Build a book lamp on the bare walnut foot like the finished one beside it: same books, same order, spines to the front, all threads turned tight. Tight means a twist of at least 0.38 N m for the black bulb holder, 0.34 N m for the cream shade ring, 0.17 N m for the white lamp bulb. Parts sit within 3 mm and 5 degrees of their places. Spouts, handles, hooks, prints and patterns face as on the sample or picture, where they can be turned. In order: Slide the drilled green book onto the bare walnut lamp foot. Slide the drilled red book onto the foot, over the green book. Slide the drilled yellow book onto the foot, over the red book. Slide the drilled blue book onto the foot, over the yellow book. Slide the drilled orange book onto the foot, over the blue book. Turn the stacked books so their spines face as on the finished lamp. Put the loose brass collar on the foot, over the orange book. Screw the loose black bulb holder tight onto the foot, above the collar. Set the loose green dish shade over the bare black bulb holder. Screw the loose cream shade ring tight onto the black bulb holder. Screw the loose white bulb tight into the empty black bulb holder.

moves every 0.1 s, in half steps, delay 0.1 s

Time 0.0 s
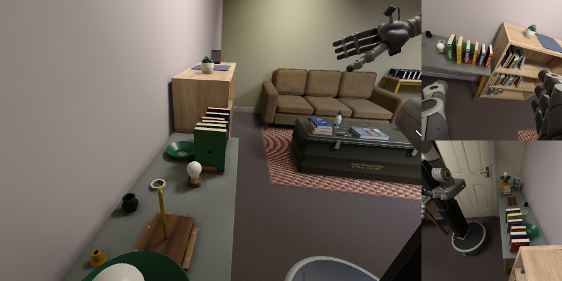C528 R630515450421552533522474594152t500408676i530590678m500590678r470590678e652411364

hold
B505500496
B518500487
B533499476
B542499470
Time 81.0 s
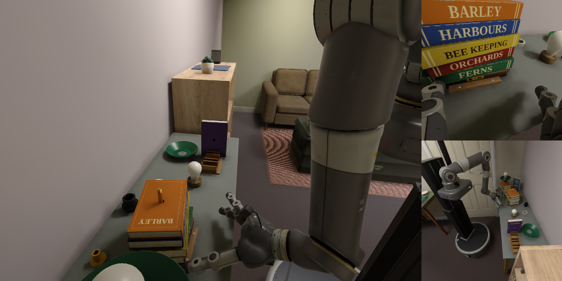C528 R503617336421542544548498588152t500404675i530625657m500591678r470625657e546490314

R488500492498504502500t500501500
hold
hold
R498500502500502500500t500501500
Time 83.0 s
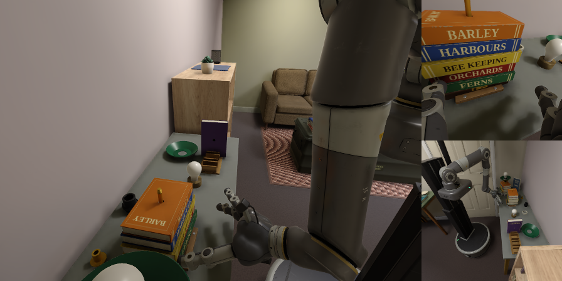C528 R501611335422542546550499587152t500407676i530625657m500591678r470625657e547484316

R508496500
R520492498
R532482497498498498500
R537468500493496497500t500505500m500496500
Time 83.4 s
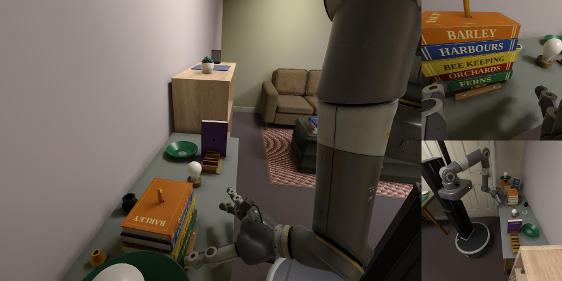C528 R504610335422542546550499587152t500407676i530625657m500591678r470625657e548483315

R528450514487492495500t500512500m500488500e503428540
R510434528477488491500t500512500m500488500
R489428541472484486500t500510500m500489500
R473428547470482482500t500508500m500489500
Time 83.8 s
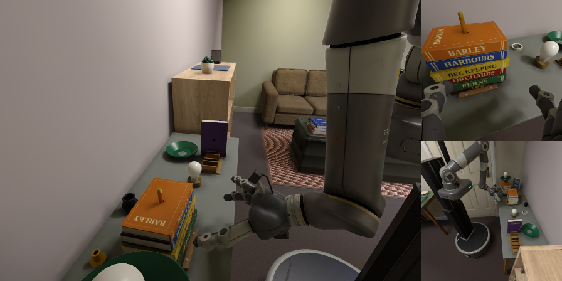C528 R508598338421552534544508590136t500419676i530625657m500578678r470625657e549468324

R465432548471482480500t500507500m500489500
R462436549473482479500t500506499m500489499
R457444548475482479500t500506499m500489499
R455452547476484476500t500507500m500488500
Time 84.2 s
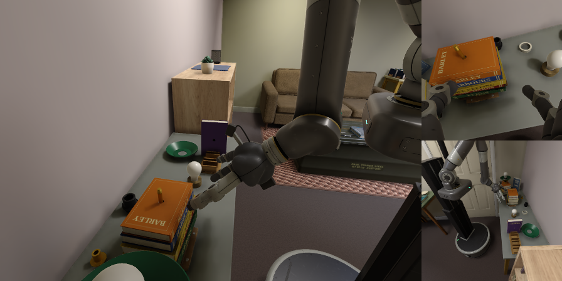C528 R501584348427568511534522592115t500427676i530625657m500565678r470625657e557442354

R453460549480486476500t500508500m500487500
R448468554486488474500t500509500m500487500
R443476557490492472500t500509500m500488500
R437484561496498470500t500509500m500488501
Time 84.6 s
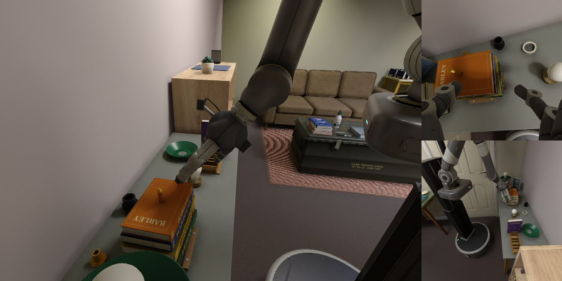C528 R491576358441580496530527591091t500435676i530625657m500550678r470625657e570431373

R434490565499502469500t500509500m500488500
R436498565506508470500t500510500m500488500
R439504567512514471500t500510500m500495500e453534434
R444504561515518476500t500511500m500495500
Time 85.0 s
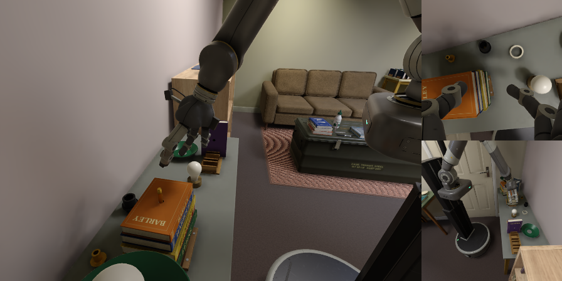C528 R477575373460592498539518590067t500445676i530625657m500536678r470625657e567433371

R451506558518520480500t500511500m500496500
R466506542515514486500t500512500
R479506525512508491500t500512500
R490504512507506496500t500502499m500495499r500499501
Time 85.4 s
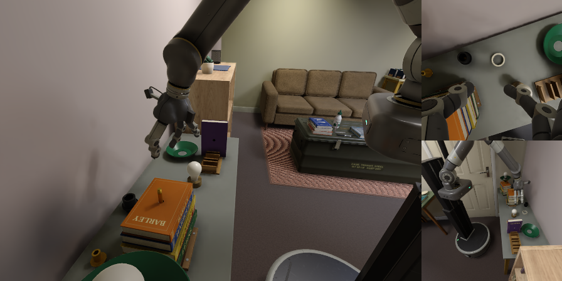C528 R468576384474596513551502586050t500458676i530625657m500532678r470625657e557442360

Rt500510497i500497502m500483495r500495504
Rt500502500i500500499m500499500r500500501
Rt500510499i500498501m500492498r500497502
Rt500502501i500502498m500510502r500503498 B500500501
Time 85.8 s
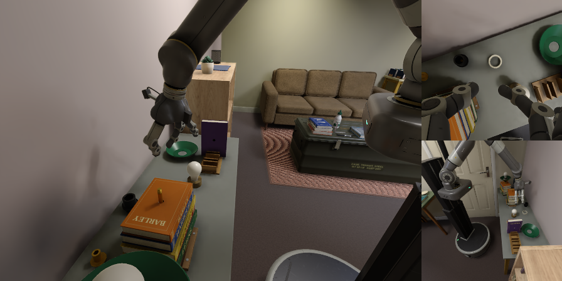C528 R467577385475596515552500585035t500465675i530623658m500523676r470622659e555444357

Ri500502499 B503500508
Rm500508502 B510500522
R500500498 B517501537
R497502497 B523501550
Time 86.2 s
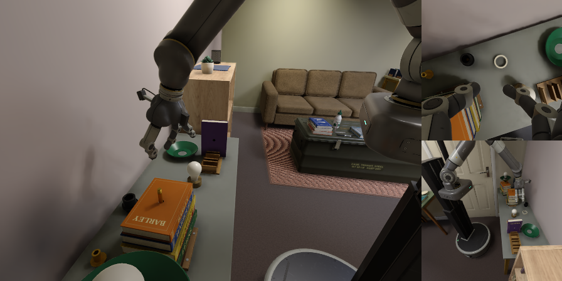C528 R464576378474596514548500588040t500467676i530625656m500531678r470625657e554444355

B528501559
B530502564
R500500500 B530502566
B528501561
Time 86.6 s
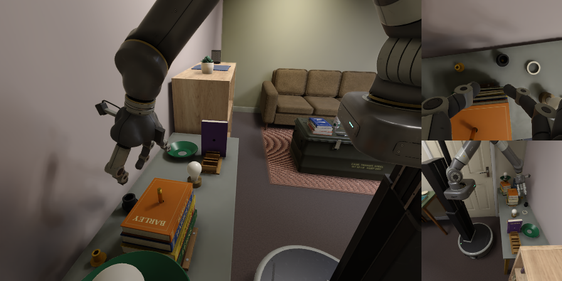C528 R451577349472596509531500595041t500467676i530625657m500531678r470624657e545444344

B525501553
B519501543
B512500529
R500498502 B505500513
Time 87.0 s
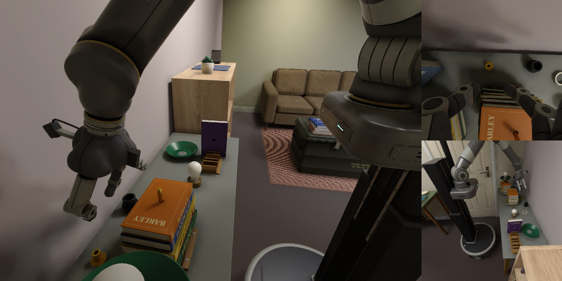C528 R445577325471596505516500599041t500467676i530625657m500531678r470624657e538444333

R501498506
hold
hold
hold
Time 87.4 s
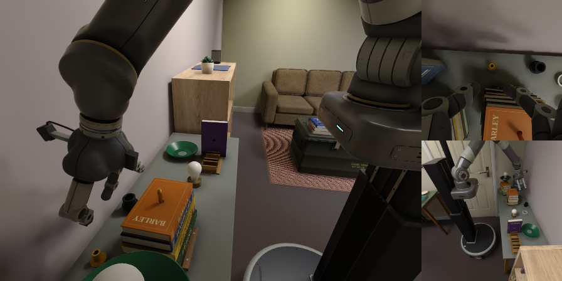C528 R445577324471596504515500599041t500467676i530625657m500531678r470624657e537444332

hold
hold
R500506502502498502500
R498514502
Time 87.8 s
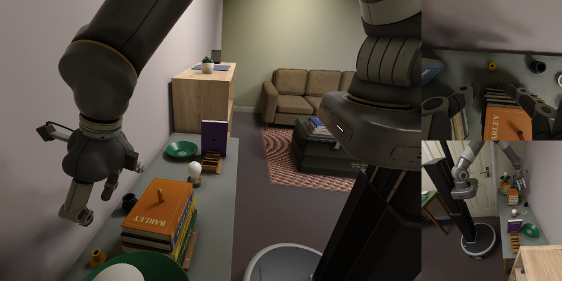C528 R445577324471596504515500599041t500467676i530625657m500531678r470624657e537444332

R494524501505496503500
R488534503507492503500
R482550504
R473564506502498500500
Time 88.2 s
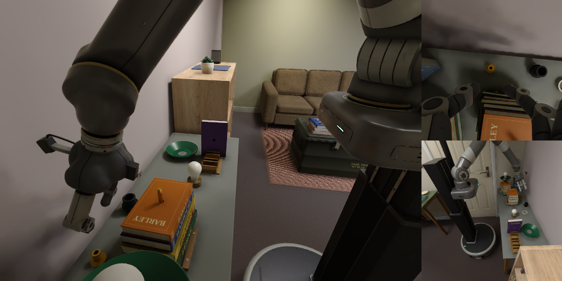C528 R443583324470595507511496599041t500467676i530625657m500531678r470624657e535448330

R465578508497502497500
R461584508495506495500
R467578507493506495500
R476564501493504495500
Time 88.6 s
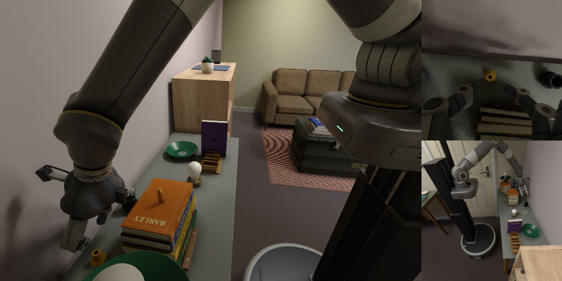C528 R436601326473596506513498599041t500467676i530625657m500531678r470624657e525462330

R486542501
R496524501
R500510500
hold
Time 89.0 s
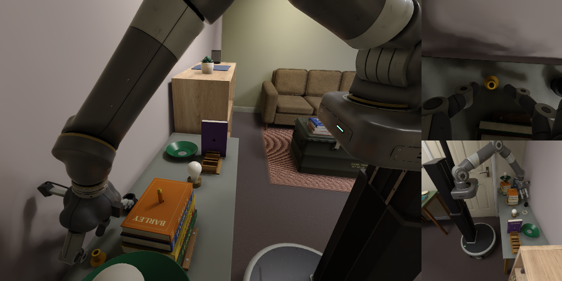C528 R433609326475597504514500599041t500467676i530625657m500531678r470624657e519472332

hold
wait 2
R500504502
R500510502500502500500
R500518500
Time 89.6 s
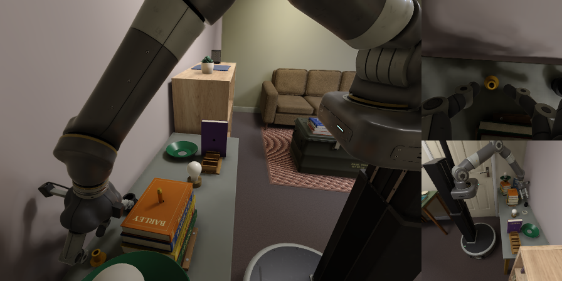C528 R433610326474597504514500599041t500467676i530625657m500531678r470624657e519472332

R500524500
R500530502t500504499i500499501m500494498r500499500
R500530500t500502500i500500499m500498500r500500499
R500526500t500505499i500499501m500493498r500499500
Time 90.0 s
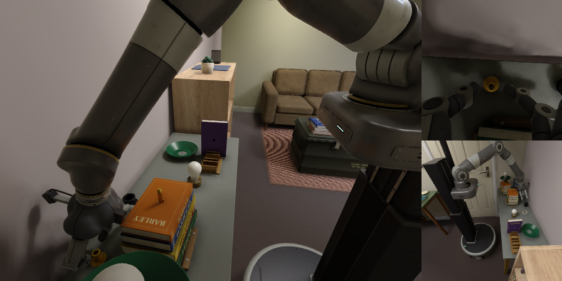C528 R433615326475597504515500599039t500467676i530625657m500530678r470624658e518476332

R502520500t500499501i500501499m500501501r500504497
R500512500t500500501i500504497r500503497
R500508500i500502498r500503497
Rr500505496
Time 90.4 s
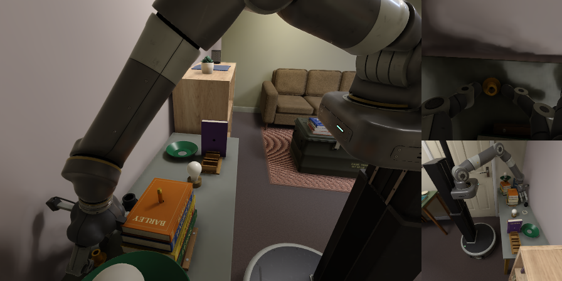C528 R433620326475597504515500599035t500469676i530624658m500528678r470620661e517479331

Rr500503497
Rt500505500m500496500r500506494
Rt500511500m500489500
Rt500504499i500499501m500495499r500505495
